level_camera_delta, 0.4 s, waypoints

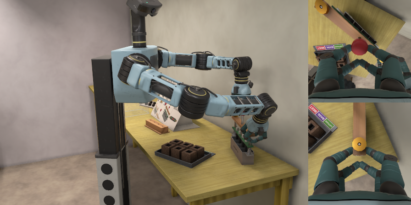R 406 474 1207, 0 82 57, 100 0 1, 21, tips 19 -19 130, 19 18 130, -19 5 125, -19 -5 125. L 389 390 1341, 0 100 0, 65 0 -76, 29, tips 19 23 130, 19 -23 130, -19 -5 125, -19 5 124. Base. Camera 622, -1 24 97, 100 4 0

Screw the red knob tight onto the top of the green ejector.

R500500500500500500486t500530486i502455463m500471477r500529477 L497500507500548499485t500467484i500548468m500526481r500474482 B500500500
